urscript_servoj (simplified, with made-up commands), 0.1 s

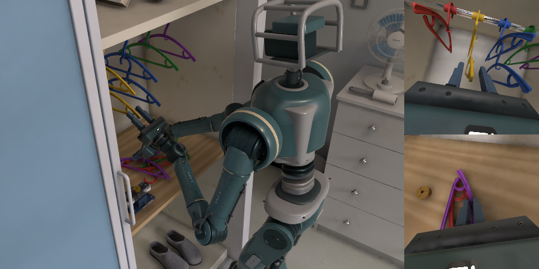R joints 52 -19 -30 21 7 -28 6, 674 81 26, 66 31 -69, 46 -89 4, 10. L joints 5 23 -21 121 -86 -32 -84, 512 208 370, 84 4 53, 3 -100 2, 36. Torso joints 459. Base. Camera -388 1065 1084, 48 -68 -55, -82 -57 -1
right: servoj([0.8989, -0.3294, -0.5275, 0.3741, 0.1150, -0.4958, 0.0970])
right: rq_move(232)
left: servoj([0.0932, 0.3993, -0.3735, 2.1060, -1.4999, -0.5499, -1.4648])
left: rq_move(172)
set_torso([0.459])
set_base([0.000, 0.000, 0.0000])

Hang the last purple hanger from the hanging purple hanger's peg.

right: servoj([0.8577, -0.3016, -0.5325, 0.5227, 0.1023, -0.5974, 0.1047])
right: rq_move(255)
left: servoj([0.0223, 0.4209, -0.3835, 2.1425, -1.5751, -0.5791, -1.4033])
left: rq_move(171)
